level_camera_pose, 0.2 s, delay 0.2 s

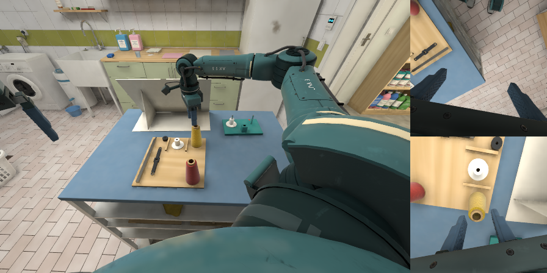R -53 356 507, 1 100 0, -34 1 94, 44. L -348 191 179, 0 100 0, -72 0 -69, 110. Base. Head -44 42. Camera 509, 0 67 74, 100 0 0
R487589377501600500466501594044 L413548295500600500428500431110 B500500500 E500500

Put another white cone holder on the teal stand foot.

R472602376501600500438501578044
